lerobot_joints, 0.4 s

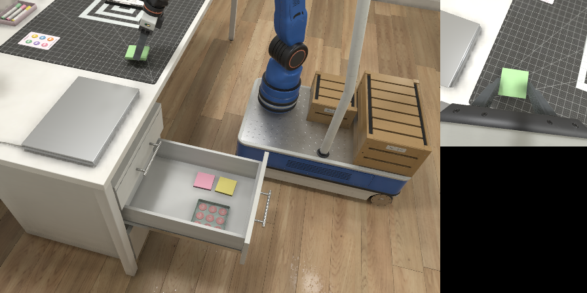R joints -46 10 99 -14 54 41, 800 396 478, 36 8 -93, 21 -98 -1, 75. Camera 275 1417 1247, 12 -64 -76, -97 -25 5
{"j1.pos": -45.8, "j2.pos": 9.7, "j3.pos": 98.5, "j4.pos": -14.3, "j5.pos": 54.2, "j6.pos": 40.6, "grip.pos": 58}

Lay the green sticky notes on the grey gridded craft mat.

{"j1.pos": -45.7, "j2.pos": 10.4, "j3.pos": 101.4, "j4.pos": -15.2, "j5.pos": 50.5, "j6.pos": 41.9, "grip.pos": 51}
